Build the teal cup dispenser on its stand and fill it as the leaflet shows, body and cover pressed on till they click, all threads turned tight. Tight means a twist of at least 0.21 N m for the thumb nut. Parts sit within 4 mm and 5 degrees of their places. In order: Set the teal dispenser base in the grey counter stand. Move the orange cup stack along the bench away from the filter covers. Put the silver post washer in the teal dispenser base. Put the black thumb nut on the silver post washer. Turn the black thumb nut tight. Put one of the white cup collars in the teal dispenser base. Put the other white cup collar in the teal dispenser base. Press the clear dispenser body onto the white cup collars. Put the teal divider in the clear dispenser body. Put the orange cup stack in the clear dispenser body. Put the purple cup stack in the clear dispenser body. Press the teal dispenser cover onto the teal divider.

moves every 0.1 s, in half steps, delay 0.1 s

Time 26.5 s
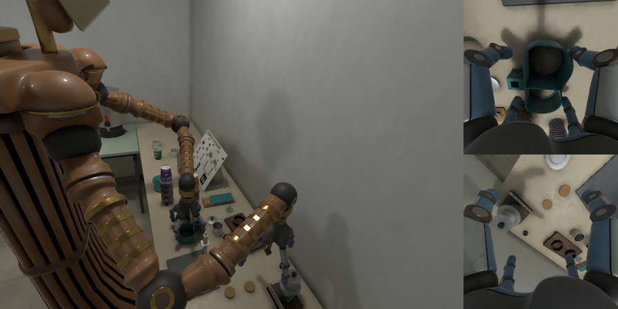C530 R550678378500600500459500591195t500390679i609500679m500609679r391500679e473630312 L463726445500600500461500408150t500585679i584500679m500416679r414500679e433626540

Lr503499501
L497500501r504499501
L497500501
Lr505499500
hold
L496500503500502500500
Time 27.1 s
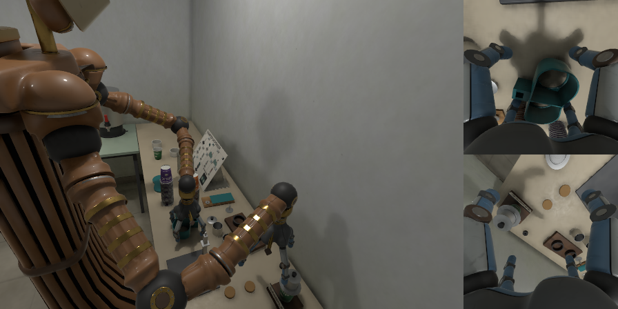C530 R550678378500600500459500591195t500390679i609500679m500609679r391500679e473630312 L463728445500600500461500408149t500584679i584500679m500416679r413500679e433627540

L492498502500504500500r504499500
L485498508500508500500
L479498514500514500500r501500500
L477500517500520500500r498501500
L476500519500524500500e499480518
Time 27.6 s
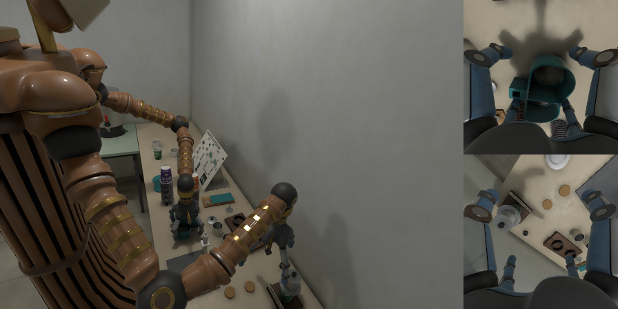C530 R550678378500600500459500591195t500390679i609500679m500609679r391500679e473630312 L461728446500600500457500410149t500585679i584500679m500416679r418499679e432626542

L476500523500524500500e499478518
L479498523500522500500e497482519
L481498519500518500500r499500500e497486514
L484498517500512500500e498488512
L489500512500506500500
